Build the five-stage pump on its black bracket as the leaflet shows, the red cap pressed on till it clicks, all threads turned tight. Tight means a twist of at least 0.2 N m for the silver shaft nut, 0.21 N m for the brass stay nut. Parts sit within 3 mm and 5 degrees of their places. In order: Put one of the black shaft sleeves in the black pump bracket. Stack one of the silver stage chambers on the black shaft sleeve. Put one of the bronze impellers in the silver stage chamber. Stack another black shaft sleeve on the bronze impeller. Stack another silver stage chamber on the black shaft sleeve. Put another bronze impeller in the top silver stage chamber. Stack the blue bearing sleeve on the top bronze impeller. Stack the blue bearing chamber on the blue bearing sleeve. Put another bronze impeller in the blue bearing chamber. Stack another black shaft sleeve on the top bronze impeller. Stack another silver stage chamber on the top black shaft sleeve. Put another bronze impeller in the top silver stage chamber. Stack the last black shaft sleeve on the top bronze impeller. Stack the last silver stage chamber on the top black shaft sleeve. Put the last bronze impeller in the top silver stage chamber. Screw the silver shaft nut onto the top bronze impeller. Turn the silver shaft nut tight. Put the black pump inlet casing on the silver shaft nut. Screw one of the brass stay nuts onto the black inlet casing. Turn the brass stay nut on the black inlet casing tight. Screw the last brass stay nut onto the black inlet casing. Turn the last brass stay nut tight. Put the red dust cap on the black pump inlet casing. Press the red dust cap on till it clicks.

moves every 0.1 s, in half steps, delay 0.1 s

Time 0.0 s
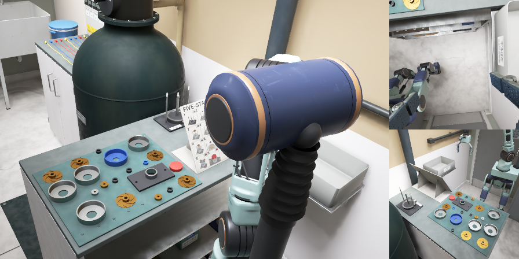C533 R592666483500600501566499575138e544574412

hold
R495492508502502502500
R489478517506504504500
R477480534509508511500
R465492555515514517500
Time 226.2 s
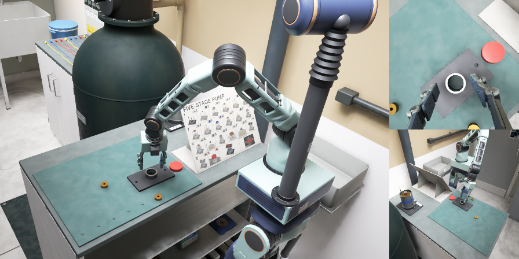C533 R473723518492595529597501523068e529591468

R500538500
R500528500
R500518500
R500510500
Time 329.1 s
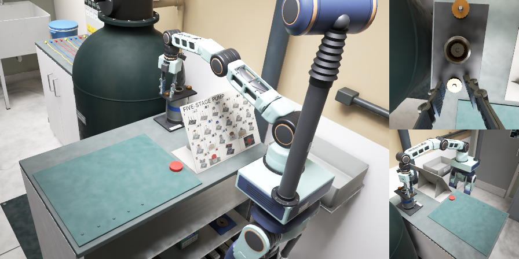C533 R482693627495600506587507450042e538621553

hold
hold
hold
hold
hold
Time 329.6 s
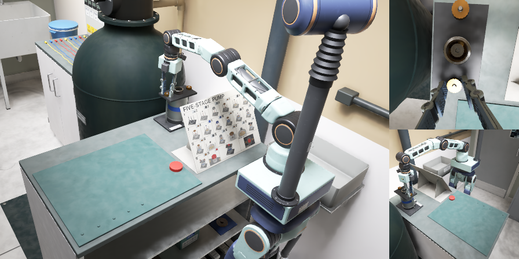C533 R482694627495600506587507450029e538621553

hold
hold
R498498502500520500500
R498498502498538502500
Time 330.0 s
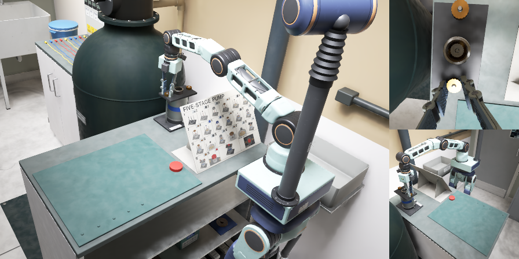C533 R482694627496600506584507446029e538622553

R498498500498546504500
R498498500499544506500
R496498500500528504500
hold
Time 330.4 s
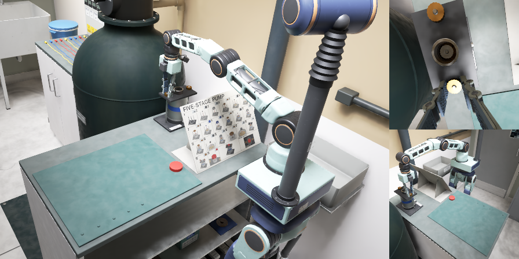C533 R482694627496600506565507425029e538622552

hold
R500500500500500500500
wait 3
R500500500500500500513
hold
hold
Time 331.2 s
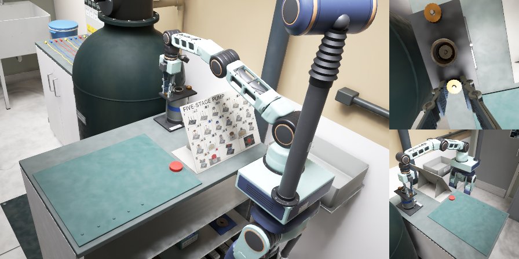C533 R482694627496600506565507424031e538622553

hold
hold
hold
R500474498500502502500
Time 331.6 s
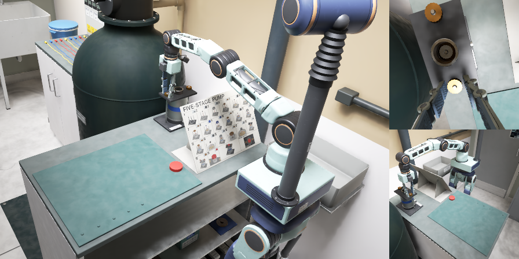C533 R482694627496600506565507424041e538622553

R497450492
R489442459502494498500
R482472424505486492500
R476502406505484490500
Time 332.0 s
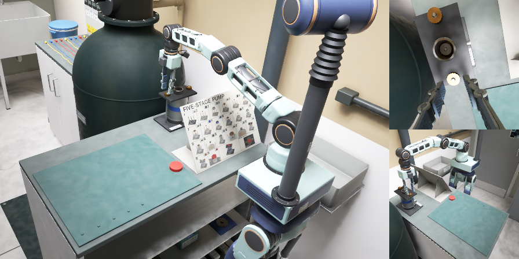C533 R480685621496600507567508426042e537610545

R477520398505482490500
R476530400505482492500
R477532398505480492532
R479532396507480491500
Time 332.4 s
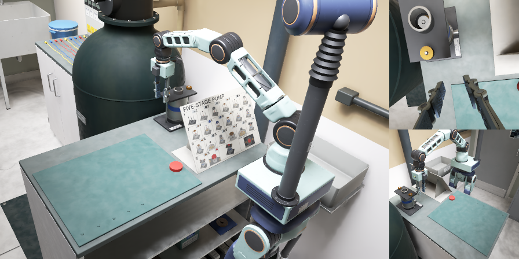C533 R475690599501599511577507436042e534597529

R479532396507480491500
R485534396507480493500
R493538399507480493500
R506540400507482493500
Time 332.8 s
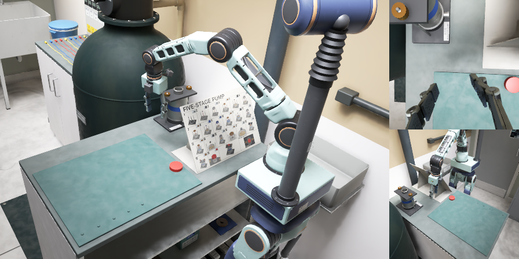C533 R471697576505598517586505449074e531591514

R518540403507482493500
R536540411506484495500
R549540416504484494500
R561540423504486494500
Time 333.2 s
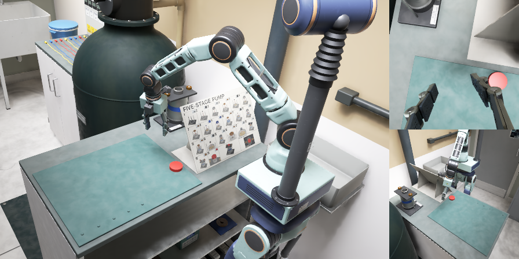C533 R477707555506597524592504461074e533585501

R568542428504486494500
R572548436504488496500
R569552446504490496500
R547554466
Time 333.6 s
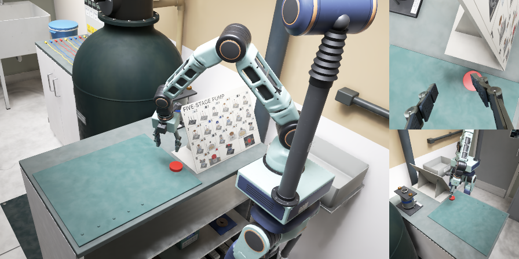C533 R492717540506596528596502471074e535581491

R519548486500498498500
R504530498
hold
hold
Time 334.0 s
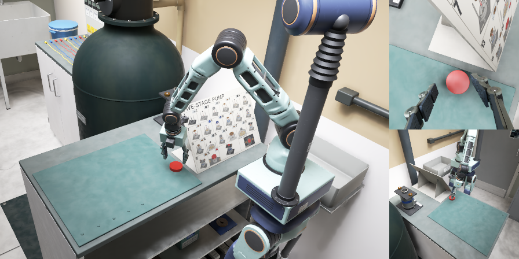C533 R496725537507595529596501473074e531585489

hold
R504524500
R508544501500498500500
R508544501
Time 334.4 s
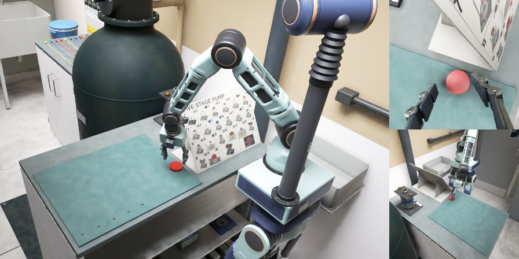C533 R497728537507595529596501473074e529588490

R502530500
R500514500
R500504500
hold
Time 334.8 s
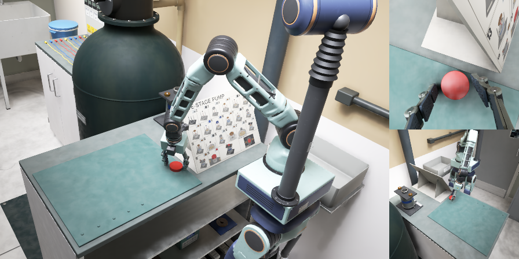C533 R497734537507595529597501474074e526590490

R500500500500500500472
R500500500
hold
hold
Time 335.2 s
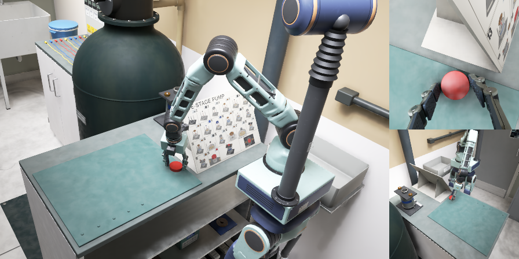C533 R497734537507595529597501474057e526590490

hold
hold
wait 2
R500478500
R496452502
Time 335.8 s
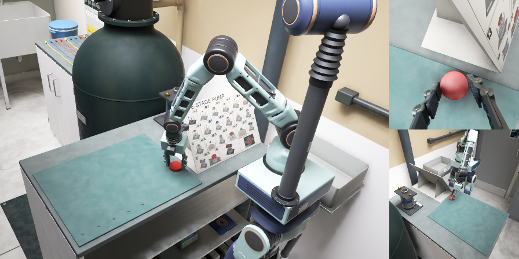C533 R497732537506595529597501474056e527589489

R481432508500498500500
R462422521500494500500
R445428535500492498500
R432440546500492498500
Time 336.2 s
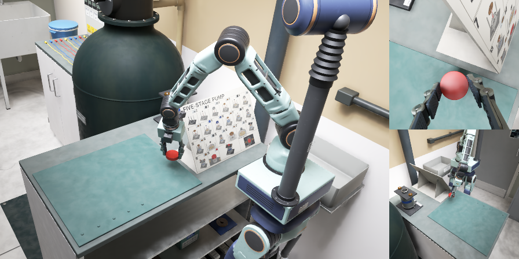C533 R490716542505595529597501478056e534582492

R431450556500490500500e499506540
R436452565500488500500
R450450574500488502500
R461450579500488502500
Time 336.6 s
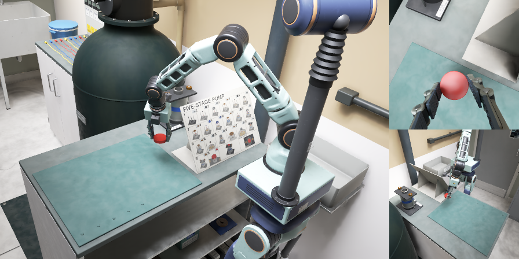C533 R476705556504595529599500486056e534584501

R479454586502486502500
R494458592502486502500
R510462593500488500500
R520464592500488500500
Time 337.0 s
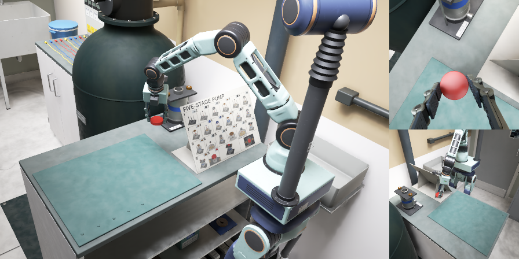C533 R474695576501595530600501496056e536584511

R526468593502488500500
R530470591502490500500
R530470591500490500500
R532472593500488502500
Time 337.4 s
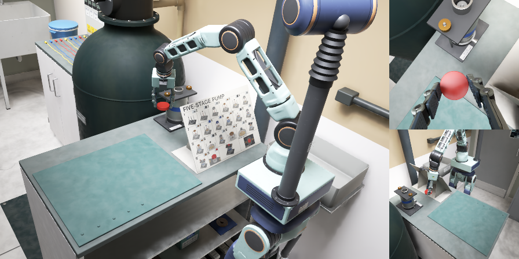C533 R480688596498595530600500504056e541585522

R534474595502488502500
R534474595502488500500
R534476593502490500500
R534480595500490500500
